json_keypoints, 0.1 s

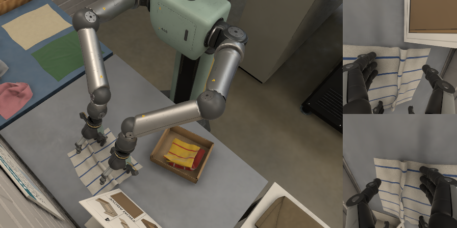R 676 -23 36, 35 -4 -93, -92 13 -36, 88, tips 0 -53 145, 23 51 147, 0 53 146, -23 54 146. L 700 154 39, 35 -4 -93, 93 -13 36, 103, tips 0 61 145, 23 -60 146, 0 -59 146, -23 -59 146. Base. Camera 903 499 1202, -44 -26 -86, -62 78 8
{"right": {"points": [633.9, -18.1, 148.4, 726.4, -30.3, 55.6, 626.5, -16.1, 17.0], "thumb": [0.0, -52.6, 145.3], "index": [23.0, 51.2, 146.6], "middle": [0.0, 53.2, 146.3], "ring": [-23.0, 54.1, 146.2]}, "left": {"points": [657.6, 159.4, 150.7, 756.9, 146.1, 60.5, 643.3, 161.9, 16.7], "thumb": [0.0, 61.2, 144.9], "index": [23.0, -59.6, 146.4], "middle": [0.0, -59.2, 146.4], "ring": [-23.0, -59.3, 146.4]}, "base": [0.0, 0.0, 0.000]}

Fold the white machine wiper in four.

{"right": {"points": [624.4, -17.1, 137.7, 721.9, -32.0, 47.9, 614.6, -15.5, 4.6], "thumb": [0.0, -52.5, 145.2], "index": [23.0, 61.0, 146.0], "middle": [0.0, 61.5, 145.4], "ring": [-23.0, 60.0, 146.0]}, "left": {"points": [652.4, 161.1, 142.1, 753.6, 145.7, 54.1, 640.5, 162.9, 7.7], "thumb": [0.0, 61.4, 144.4], "index": [23.0, -57.2, 147.1], "middle": [0.0, -59.7, 146.6], "ring": [-23.0, -59.3, 146.6]}}
